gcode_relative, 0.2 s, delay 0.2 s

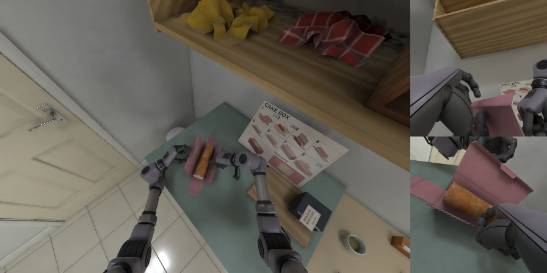R 512 -89 34, 2 2 -100, 52 86 3, 0, tips 32 78 94, 26 109 122, 5 40 64, -11 37 59, -27 36 55. L 545 78 137, 31 -88 -37, -53 16 -83, 15, tips 15 -26 108, 23 -68 110, 5 -44 74, -11 -40 66, -27 -38 60. Base. Head 0 57. Camera 230 0 786, 54 0 -84, 0 -100 0

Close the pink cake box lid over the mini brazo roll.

T1 G91 G1 X-0.1 Y-1.6 Z2.4
T2 G91 G1 X0.0 Y0.0 Z0.0 A0.0 B0.0 C0.0 S14.4
